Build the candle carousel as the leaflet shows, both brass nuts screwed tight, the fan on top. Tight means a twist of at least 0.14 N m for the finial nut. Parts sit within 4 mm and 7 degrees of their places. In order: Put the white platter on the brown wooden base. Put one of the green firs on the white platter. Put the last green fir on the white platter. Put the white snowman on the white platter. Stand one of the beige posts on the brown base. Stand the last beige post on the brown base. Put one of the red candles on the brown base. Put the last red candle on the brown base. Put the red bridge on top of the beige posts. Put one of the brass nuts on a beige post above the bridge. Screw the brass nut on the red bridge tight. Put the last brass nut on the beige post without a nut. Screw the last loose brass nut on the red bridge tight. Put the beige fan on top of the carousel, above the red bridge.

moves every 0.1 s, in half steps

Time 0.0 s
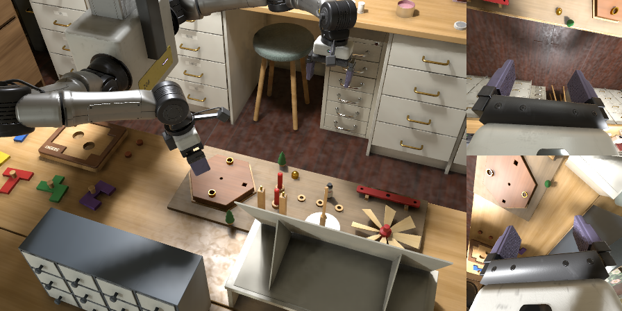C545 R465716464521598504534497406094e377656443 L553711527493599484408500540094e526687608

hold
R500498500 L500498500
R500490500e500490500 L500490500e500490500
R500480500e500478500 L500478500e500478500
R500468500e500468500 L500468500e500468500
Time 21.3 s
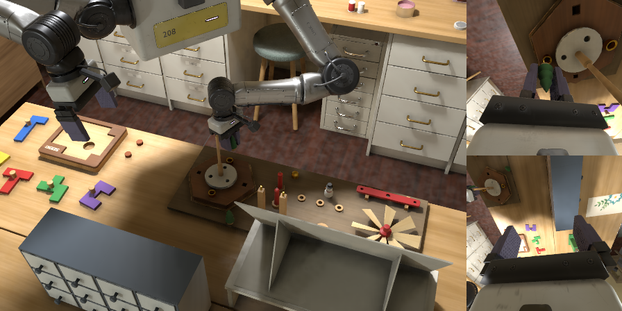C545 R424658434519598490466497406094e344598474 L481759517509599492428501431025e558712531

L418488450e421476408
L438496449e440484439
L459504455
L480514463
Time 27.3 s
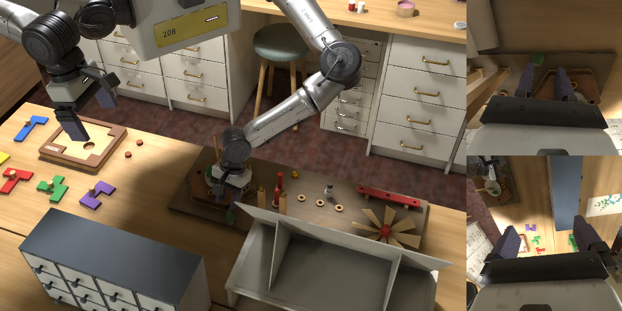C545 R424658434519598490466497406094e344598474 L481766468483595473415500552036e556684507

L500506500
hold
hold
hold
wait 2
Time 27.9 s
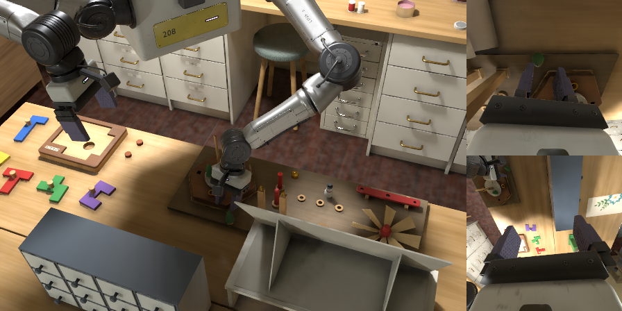C545 R424658434519598490466497406094e344598474 L481767468483595473415500552036e556685507

L501498496503514497500
L505494491505530491500
L507490488506536489500
L505490491507536492500
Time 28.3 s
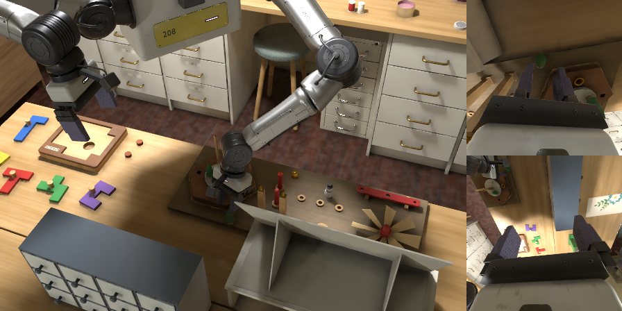C545 R424658434519598490466497406094e343598474 L482766466484597480427502568036e554680503

L507492492507534494500
L507492492507534494500
L509494493507536494500e487468482
L513496494508534495500
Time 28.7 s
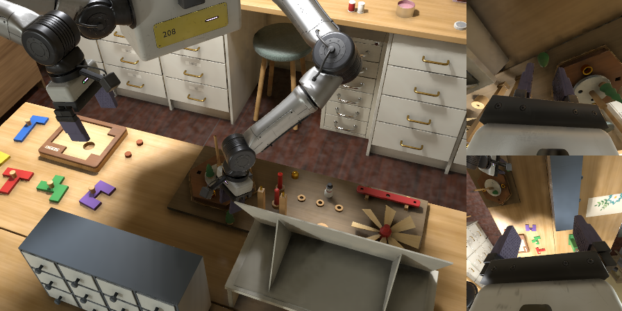C545 R424658434519598490466497406094e344598474 L484764464484598489447501585036e551673500

L508504495506522496500
L504514500
L499514502
L500508500
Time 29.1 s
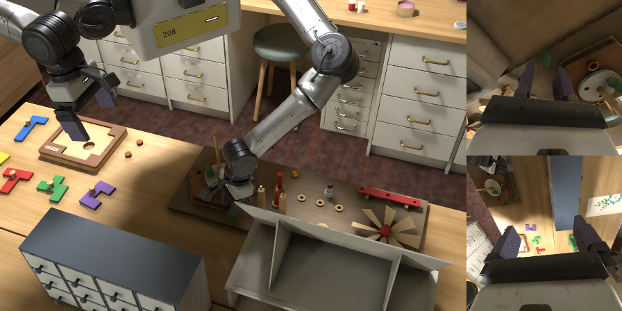C545 R424658434519598490466497406094e344599474 L485767464485599492453500588036e550673499

hold
L500502500
L500502500
hold
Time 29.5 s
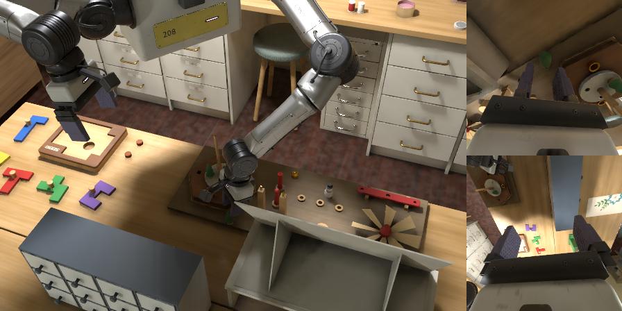C545 R424658434519598490466497406094e344599474 L485767464485599492452500588036e550673499

hold
hold
L500522500
L497544501
L497554501
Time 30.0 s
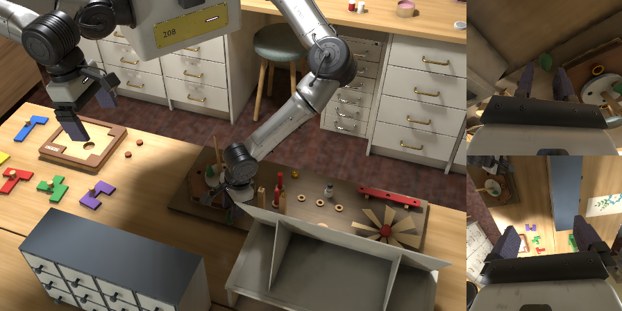C545 R424658434519598490466497406094e344599474 L484772464485599492452500588036e549677499

L500548500
L502534501
L500522500
L501510498
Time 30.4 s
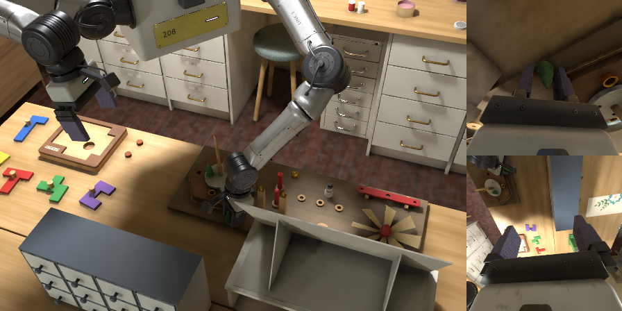C545 R424658434519598490466497406094e344599474 L484779464485599492452500588036e546682500

hold
hold
L500500500499500502486
hold
hold
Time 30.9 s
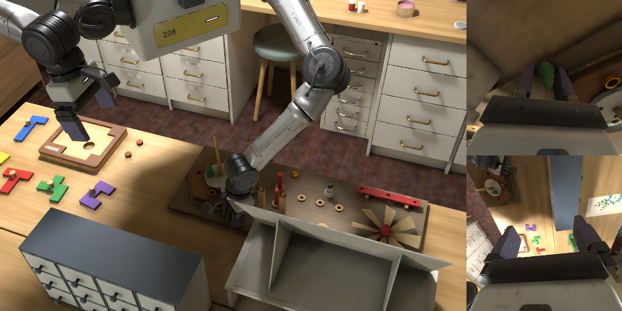C545 R424658434519598490466497406094e344599474 L484780464484598492452500588036e546683501

hold
hold
hold
L500494500
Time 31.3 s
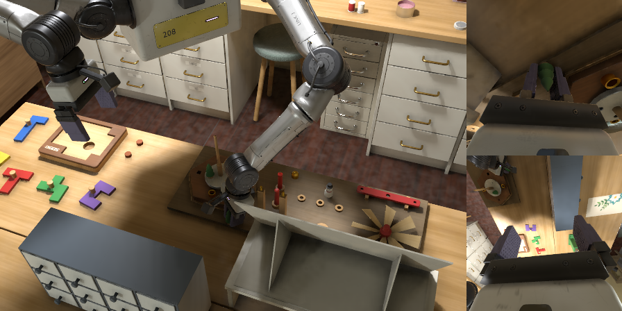C545 R424658434519598490466497406094e344599474 L484780464484598492452500588025e546683501

L500474500
L500456504500504500500e514464492
L499458519501516498500e514462492
L495472537501528498500
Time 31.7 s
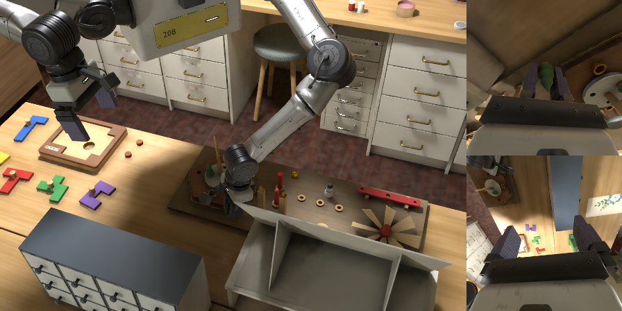C545 R424658434519598490466497406094e343599474 L484772467484598493459500591025e549677500

L495484552501534498500e522496510
L499488559500534500500e530504518
L501486565502534501500
L502480567500534500500
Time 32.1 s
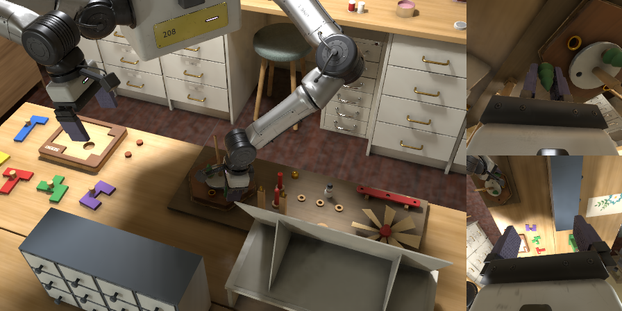C545 R424658434519598490466497406094e343599474 L484769479483599497483500599025e554676502

L500476568500534500500e524484509
L498478568502534501500e527504519
L499488555502532501500
L497498542499528502500
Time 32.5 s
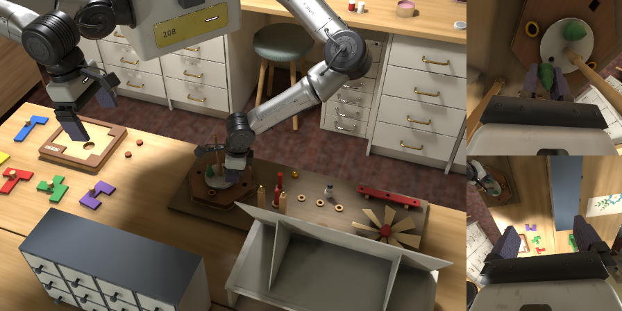C545 R424658434519598490466497406094e343599474 L484765492482598501507500600025e559675505

L496508522499516502500
L499514508
L499512502
L500508500
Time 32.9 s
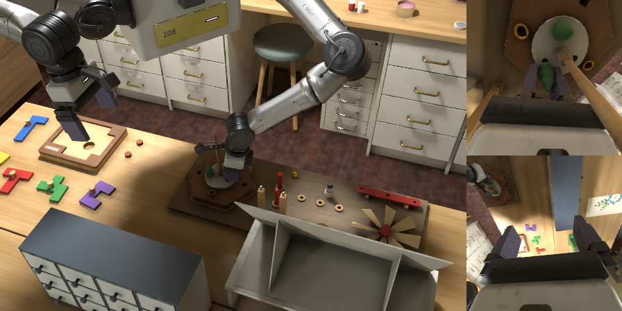C545 R424658434519598490466497406094e343599474 L483767494482598502512501599025e559676505

hold
hold
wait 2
L500502500
hold
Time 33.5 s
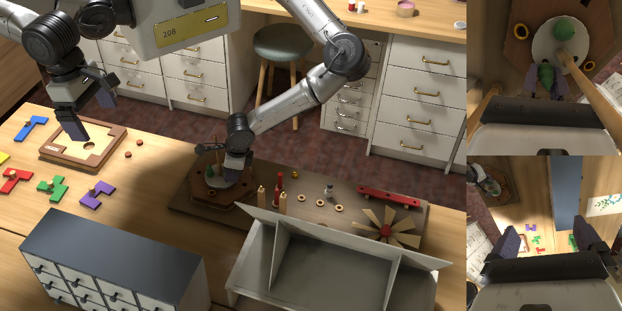C545 R424658434519598490466497406094e343599474 L483768494482598502512500599025e559677505

L500500500
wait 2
L496502500503500499500
L494506500
L494508500502500501500
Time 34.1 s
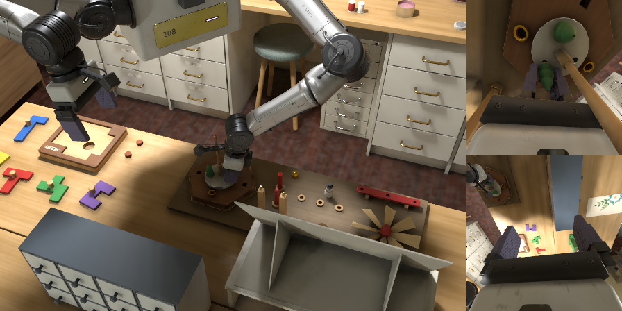C545 R424658434519598490466497406094e344599474 L483768494482598503512499599025e557677505

L500506500
L500506500
L500508500
L500510500
